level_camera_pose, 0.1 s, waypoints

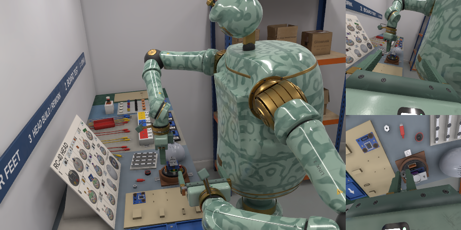R -81 613 1062, -2 100 0, -1 0 100, 14. L 47 510 790, -13 0 99, 99 0 13, 110. Base. Camera 718, -3 37 93, 100 7 0
R480653515498600500499500600014 L512627448487500599599500513110 B500500500

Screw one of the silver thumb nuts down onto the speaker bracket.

R487651517499600500460499592010
